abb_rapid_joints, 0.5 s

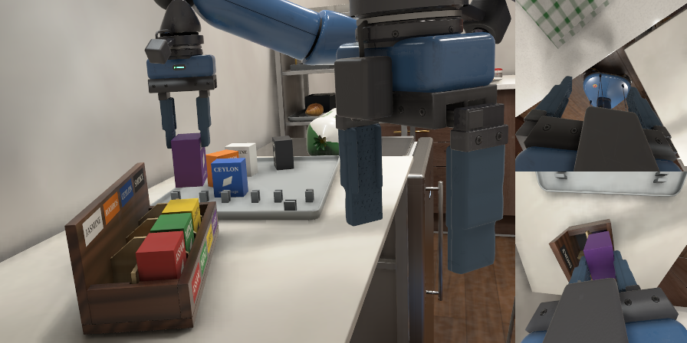R joints 14 26 89 0 -113 102, 567 -335 166, 2 -1 -100, -90 44 -3, 41. L joints -7 24 91 0 -115 7, 562 156 165, 0 0 -100, 0 -100 0, 94. Torso joints 841. Base. Camera 787 418 287, -39 -89 -23, -90 42 -8
T_ROB_R: MoveAbsJ [13.7,25.6,88.6,-0.2,-112.7,102.1], vmax, fine, tool0;
T_ROB_R: g_MoveTo 40.8;
T_ROB_L: MoveAbsJ [-7.1,24.1,90.8,0.0,-114.8,7.1], vmax, fine, tool0;
T_ROB_L: g_MoveTo 94.0;
Set_torso [840.8];
Set_base [0.0,0.0,0.0];

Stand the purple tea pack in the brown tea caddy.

T_ROB_R: MoveAbsJ [12.7,27.7,83.0,0.0,-111.0,103.4], vmax, fine, tool0;
T_ROB_R: g_MoveTo 38.8;
T_ROB_L: MoveAbsJ [-7.0,24.1,90.6,0.0,-114.7,7.0], vmax, fine, tool0;
Set_base [-0.1,0.1,0.0];
